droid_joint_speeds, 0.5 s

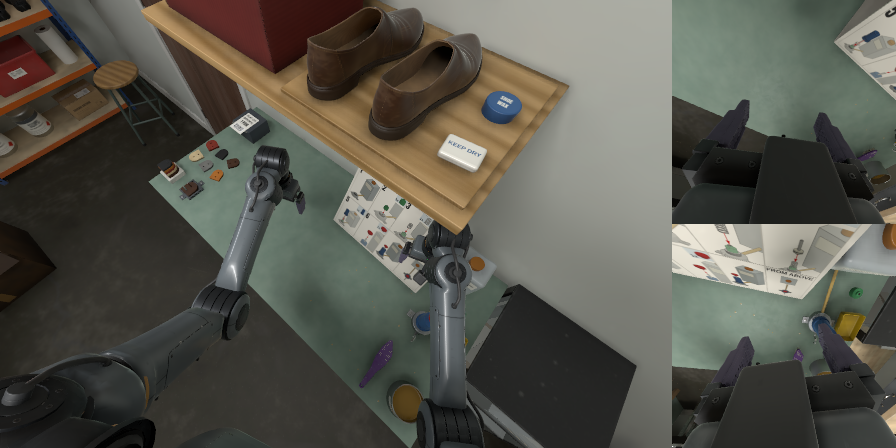R joints 17 -5 -15 89 0 -107 16, 511 -116 217, 0 0 -100, -2 -100 0, 94. L joints 23 4 7 80 2 -103 -10, 553 326 209, 0 0 -100, 0 -100 0, 94. Torso joints 703. Base. Camera 217 23 934, 41 16 -90, 37 -93 0

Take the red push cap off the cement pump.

[-0.48, 0.08, 0.31, 0.53, -0.21, -0.04, 0.09, 0.36, 0.00, 0.00, 0.00, 0.00, 0.00, 0.00, 0.00, 0.00, -0.001, 0.000, 0.000, 0.000]
